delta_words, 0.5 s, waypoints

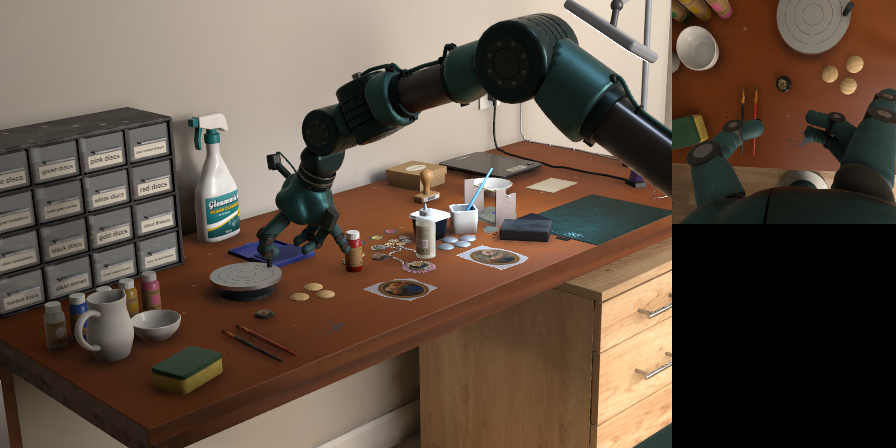R -104 568 1681, -35 89 29, 72 6 69, 46, tips 0 -33 128, 35 100 131, 12 31 131, -12 31 131, -35 103 129. Camera 1448, -1 30 95, 100 4 0

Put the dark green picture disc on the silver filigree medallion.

done
